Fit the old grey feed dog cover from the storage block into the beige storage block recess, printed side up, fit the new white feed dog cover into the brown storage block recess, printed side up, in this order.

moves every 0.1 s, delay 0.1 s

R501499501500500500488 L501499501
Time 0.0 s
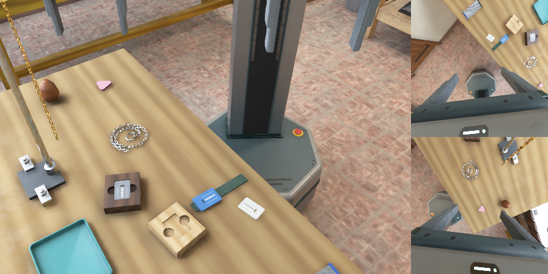C545 R439605434500600500400500498128e394525505 L544584384500600500400500497128e623528414

R502503500496499500500
R505508496491498500488
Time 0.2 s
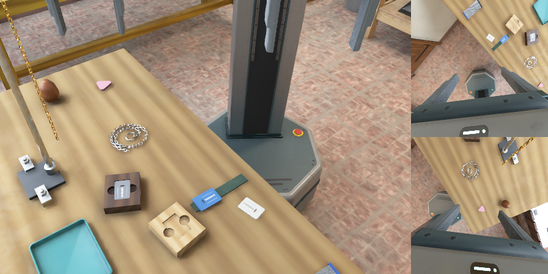C545 R439606434500600499400500497116e394526505 L544584384500600500400500497128e622528414

R509515491485497500500
R512519485481496500488
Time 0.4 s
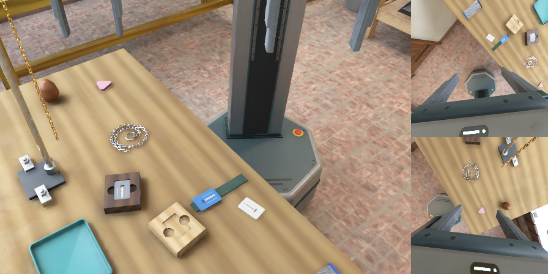C545 R440608432500600492400500496104e392530508 L544584384500600500400500497128e622528414

R515523478480495499500
R517526472479495499488
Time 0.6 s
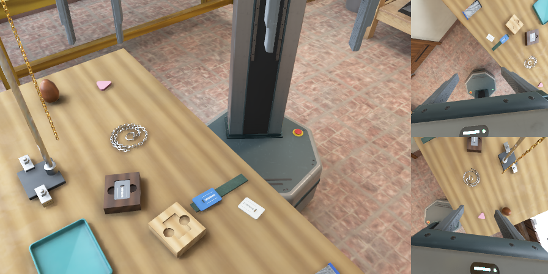C545 R442612429501598481400500494092e391534510 L544584384500600500400500497128e622528414

R519528464479495498500
R520528456479495498488
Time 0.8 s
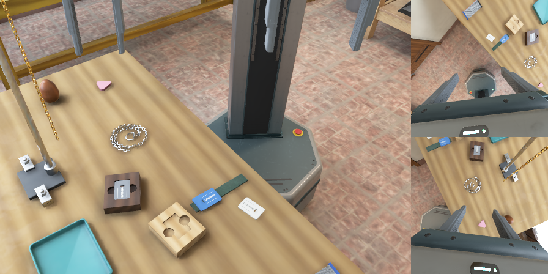C545 R445616424502596471400500491080e391538509 L544584384500600500400500497128e623528414

R520527450480496498500
R519525445483496498488
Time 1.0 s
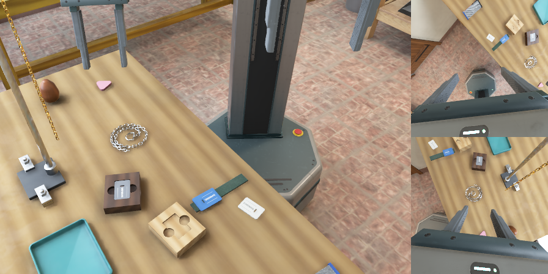C545 R448621416505592461401500488068e390548507 L544584384500600500400500497128e623528414

R517523441487498499500e510611466
R515520439492499499500
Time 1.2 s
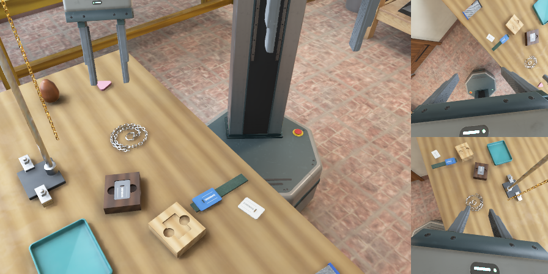C545 R451625407507588453401500486056e390564503 L544584384500600500400500497128e622528414

R515518438496500500488
R516517437
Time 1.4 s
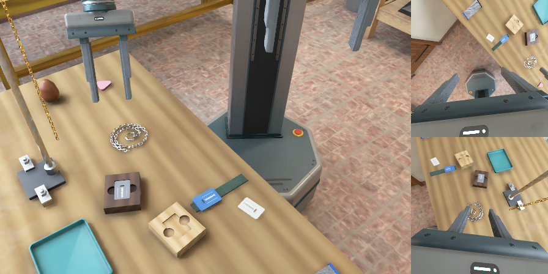C545 R453628397508587451401501486044e394580495 L544584384500600500400500497128e622528414

R515516436499500501488
R514515436
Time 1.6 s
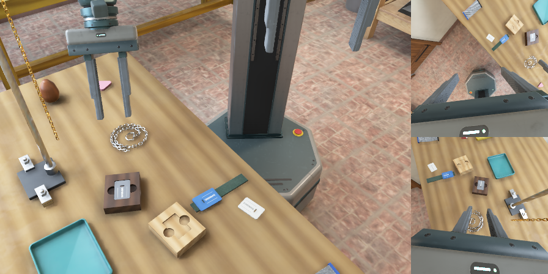C545 R455631387508587451401501486032e400591486 L544584384500600500400500497128e623528414

R512514438 L501499502
R510514442
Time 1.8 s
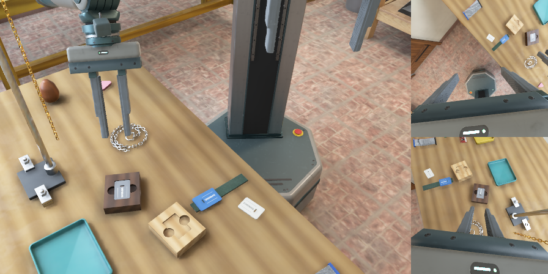C545 R457634376507587450401500486032e406598477 L544584384500600500400500497128e623528414

R508515449
R506516458
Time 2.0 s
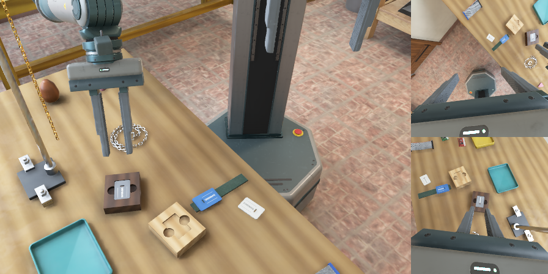C545 R459636368507587451401500485032e411602470 L544584384500600500400500497128e623528414

R504516469
R503515480
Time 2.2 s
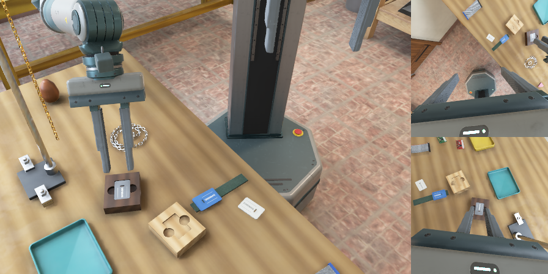C545 R460639361507587450401500486032e414604466 L544584384500600500400500497128e622528414

R502514489
R501511495
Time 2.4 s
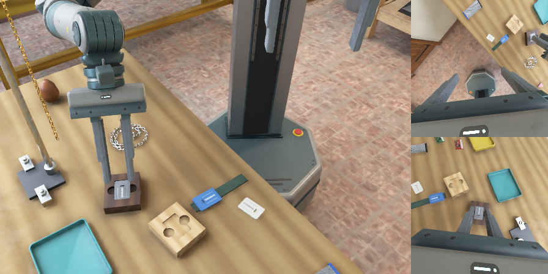C545 R460641359507587450401500486032e416605465 L544584384500600500400500497128e623528414

R501509499500500500500
R500507501
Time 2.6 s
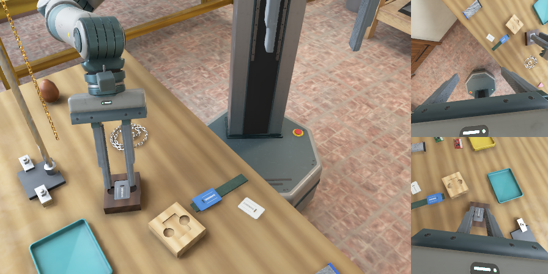C545 R460643358507586450401500486032e417606465 L544584384500600500400500497128e622528414

R500505501
R501503501
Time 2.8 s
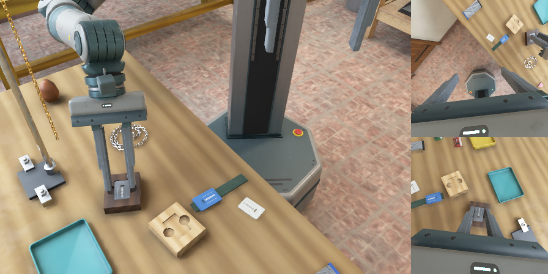C545 R460644358507587451401500486032e417606465 L544584384500600500400500497128e622528414

R501502501
hold
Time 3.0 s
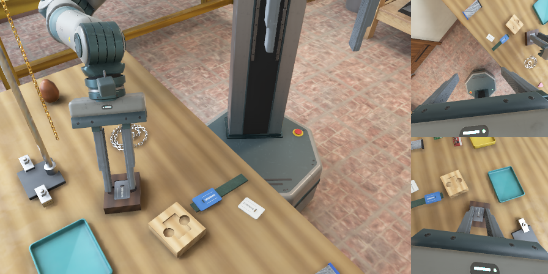C545 R460645358507587451401500486032e417607465 L544584384500600500400500497128e622528414

hold
R501499501
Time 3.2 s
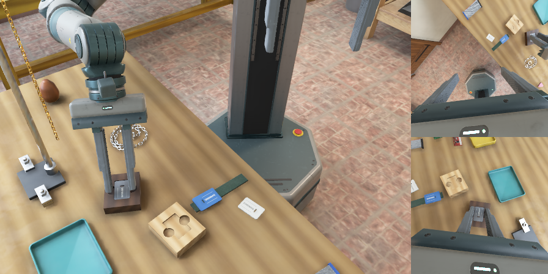C545 R460645358507587451401500486032e417607465 L544584384500600500400500497128e622528414

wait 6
R502497502
hold
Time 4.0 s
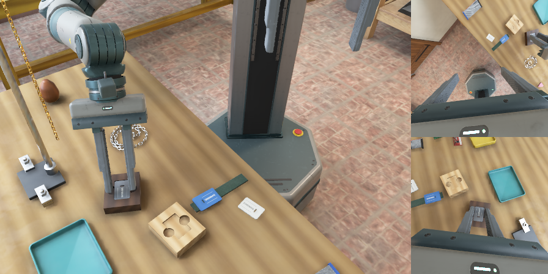C545 R460645358507587451401500486032e417607465 L544584384500600500400500497128e622528414

hold
hold
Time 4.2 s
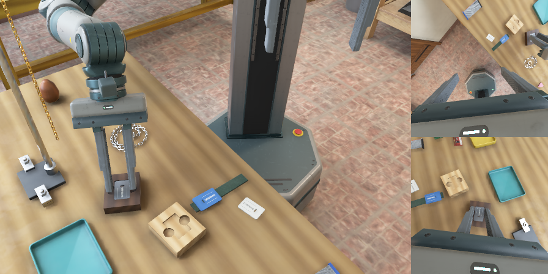C545 R460645359507587451401500486032e417607465 L544584384500600500400500497128e622528414

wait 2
R501500500
R501501500
R501502500
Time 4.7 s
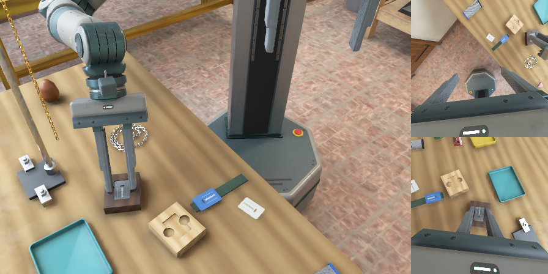C545 R460645359507587451401500486032e417607465 L544584384500600500400500497128e622528414

R501503501
R501503501
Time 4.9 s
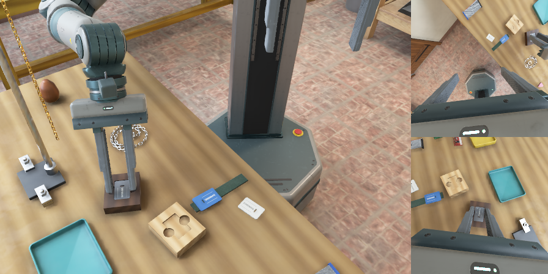C545 R460646358507587451401500486032e417607465 L544584384500600500400500497128e622528414

R501502501
R500501501
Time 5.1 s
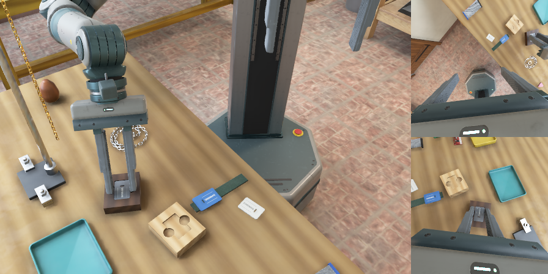C545 R460647358507587451401500486032e417607465 L544584384500600500400500497128e622528414

hold
hold
hold
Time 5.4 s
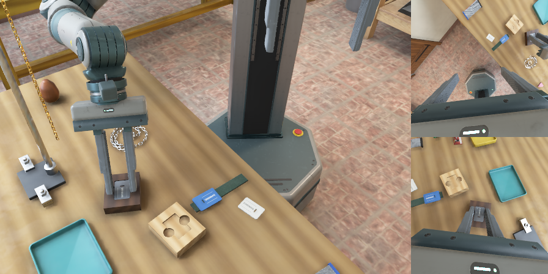C545 R460647358508586450401500486032e417607466 L544584384500600500400500497128e622528414

hold
R501500501
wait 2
R500499501
R500497501
hold
R500498500
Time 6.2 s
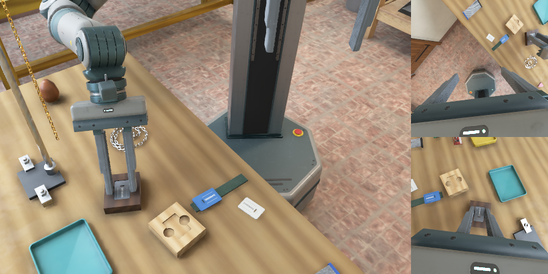C545 R460647358507587451401500486032e417607466 L544584384500600500400500497128e622528414

R501499500
R501501501
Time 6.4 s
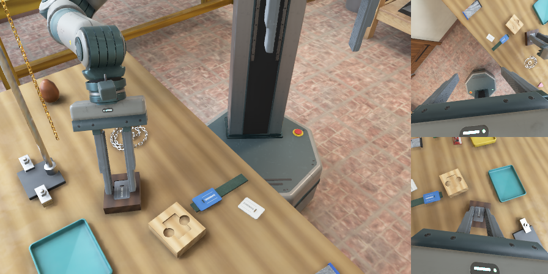C545 R460647358507587451401500486032e417607465 L544584384500600500400500497128e622528414

R501501501
R501501501
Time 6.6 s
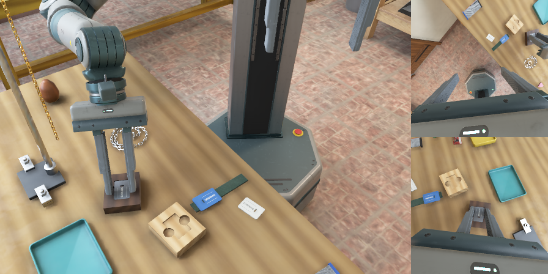C545 R460647358507587451401500486032e417607466 L544584384500600500400500497128e622528414

hold
R501500501
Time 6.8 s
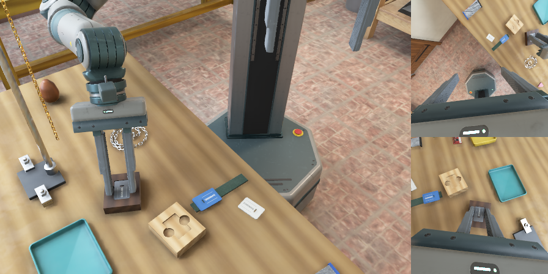C545 R460647358507587450401500486032e417608466 L544584384500600500400500497128e622528414

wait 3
R501499501500500500496
hold
